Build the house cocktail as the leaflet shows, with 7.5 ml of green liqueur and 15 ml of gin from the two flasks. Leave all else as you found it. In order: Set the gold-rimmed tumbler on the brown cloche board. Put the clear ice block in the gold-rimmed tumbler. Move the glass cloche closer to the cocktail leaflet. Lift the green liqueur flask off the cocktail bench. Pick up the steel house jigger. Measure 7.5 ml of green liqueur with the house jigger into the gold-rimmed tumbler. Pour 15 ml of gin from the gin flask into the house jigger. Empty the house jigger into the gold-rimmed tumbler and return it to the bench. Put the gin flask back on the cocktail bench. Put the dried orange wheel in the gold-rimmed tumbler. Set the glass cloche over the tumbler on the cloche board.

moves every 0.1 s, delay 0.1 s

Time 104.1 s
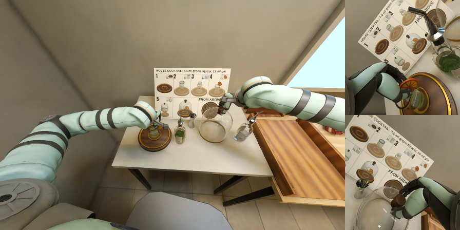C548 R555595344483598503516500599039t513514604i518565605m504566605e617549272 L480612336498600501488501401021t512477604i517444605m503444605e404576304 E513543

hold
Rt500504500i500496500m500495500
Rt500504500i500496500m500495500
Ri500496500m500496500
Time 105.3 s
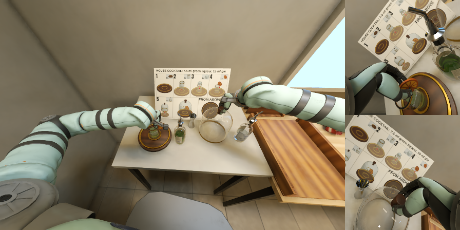C548 R555595344483598503516500599022t513521604i518556605m504555605e617549272 L480612336498600501488501401021t512478605i517444605m503444605e404576304 E513543

Rt501516495i499489496m500494498
hold
Rt502517495
Rt502518495 L500496498
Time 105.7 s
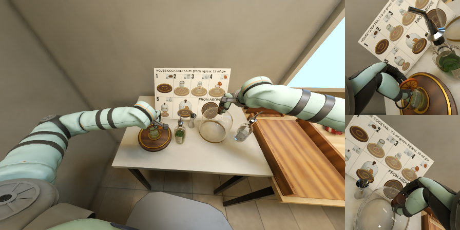C548 R555595345483598503516500599021t513521604i518555605m503554605e617549272 L480612336498600501488501401021t512478605i517444605m503444605e404576304 E513543

L500492498
Ri500489497 L500487499
L498482500500500499500
L486477503499500496500
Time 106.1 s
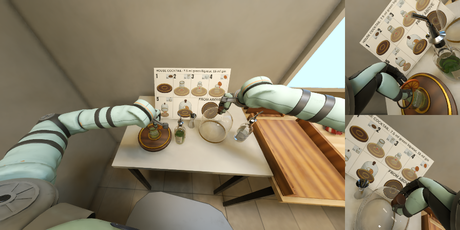C548 R555595344483598503516500599021t513521604i518555605m503554605e617549272 L480609336498600501488501401022t512478605i517444605m503444605e404574304 E513543

L472475506498500493500
L460477509498500490500
L454479512499500488500
L453480514499499488500
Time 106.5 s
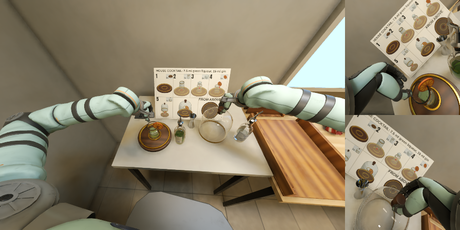C548 R555595344483598503516500599021t513522604i518555605m503554605e617549272 L467598339511599498488500401022t512478605i517444605m503444605e385562291 E513543

L455480515498499489500e470474461
L462482514498500490500
L470486512499500491500
L480490508500499494500
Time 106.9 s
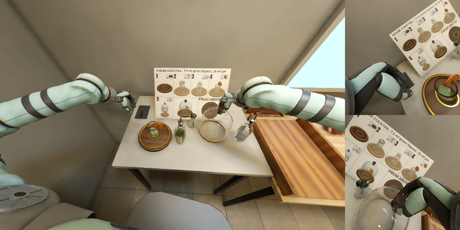C548 R555595345483598503516500599021t513522604i518556605m503555605e617549272 L450591345526597496489499401022t512478605i517444605m503444605e377553279 E513543

L488493504500499497500
L495496501
hold
hold
